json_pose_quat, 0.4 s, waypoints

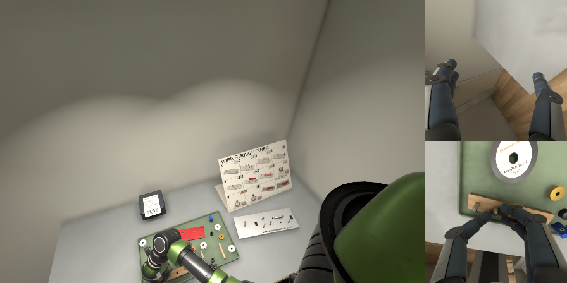R 442 0 846, 0 0 -100, 18 -98 0, 15, tips 0 -17 146, 12 15 147, -12 15 147. L 401 278 1037, 73 12 -67, -66 -12 -74, 126, tips 0 75 145, 12 -74 147, -12 -74 147. Base. Camera 106 -43 1771, 67 -40 -63, -51 -86 0
{"right": {"position": [0.442, 0.000, 0.846], "rotation": [0.002, 0.996, 0.088, -0.001], "gripper": 0.015, "thumb": [0.000, -0.017, 0.146], "index": [0.012, 0.015, 0.147], "middle": [-0.012, 0.015, 0.147]}, "left": {"position": [0.401, 0.278, 1.037], "rotation": [0.309, -0.700, 0.589, -0.262], "gripper": 0.126, "thumb": [0.000, 0.075, 0.145], "index": [0.012, -0.074, 0.147], "middle": [-0.012, -0.074, 0.147]}, "base": [0.000, 0.000, 0.000]}

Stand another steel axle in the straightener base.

{"right": {"gripper": 0.003, "thumb": [0.000, -0.011, 0.145], "index": [0.012, 0.009, 0.147], "middle": [-0.012, 0.009, 0.146]}, "left": {"position": [0.401, 0.277, 1.037]}}
